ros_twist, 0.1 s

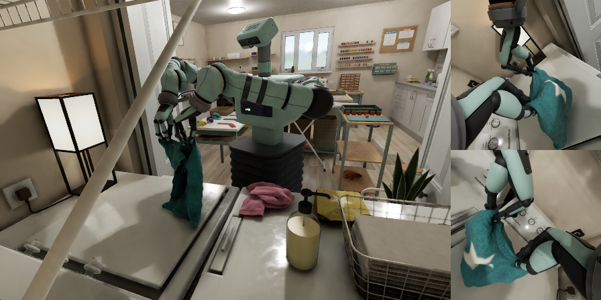R 576 11 262, 0 0 -100, 93 37 0, 0, tips 13 28 104, 18 39 104, 4 39 105. L 559 104 267, 0 -1 -100, -60 80 -1, 0, tips 12 -31 105, 18 -43 106, 2 -41 107. Base. Camera 924 639 470, -66 -67 -35, -70 71 -6

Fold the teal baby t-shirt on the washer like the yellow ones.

right_twist: {linear: {x: 0.002, y: -0.008, z: 0.132}, angular: {x: 0.00, y: 0.00, z: 0.00}}
right_gripper: {position: 0.000}
right_thumb: {thumb_x: 0.000, thumb_y: 0.000, thumb_z: 0.000}
right_index: {index_x: 0.000, index_y: 0.000, index_z: 0.000}
right_middle: {middle_x: 0.000, middle_y: 0.000, middle_z: 0.000}
left_twist: {linear: {x: 0.003, y: -0.014, z: 0.124}, angular: {x: 0.00, y: 0.00, z: 0.00}}
left_gripper: {position: 0.000}
left_thumb: {thumb_x: 0.000, thumb_y: 0.000, thumb_z: 0.000}
left_index: {index_x: 0.000, index_y: 0.000, index_z: 0.000}
left_middle: {middle_x: 0.000, middle_y: 0.000, middle_z: 0.000}
cmd_vel: {linear: {x: 0.000, y: 0.000}, angular: {z: 0.00}}
